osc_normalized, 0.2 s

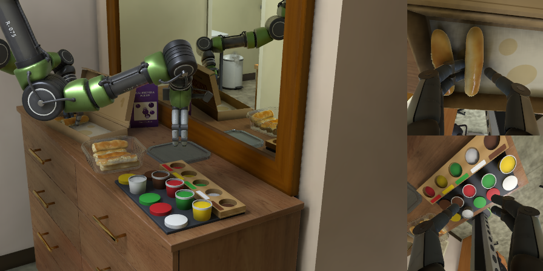R 475 -440 1098, 0 0 -100, -61 -79 0, 58, tips 0 -38 145, 12 37 146, -12 37 146. L 532 339 925, 0 0 -100, 6 -100 0, 33, tips 0 25 145, 12 -25 146, -12 -24 146. Base. Camera -336 -1530 1588, 60 73 -34, 78 -63 2

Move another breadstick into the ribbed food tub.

[0.000, 0.000, 0.000, 0.000, 0.000, 0.000, 0.08, 0.000, 0.000, 0.000, 0.000, 0.000, 0.000, 0.000, 0.000, 0.000, -0.006, 0.016, -0.014, 0.000, 0.001, 0.007, 0.60, 0.000, -0.019, 0.001, 0.000, 0.012, 0.000, 0.000, 0.012, 0.000, 0.000, 0.000, 0.000]
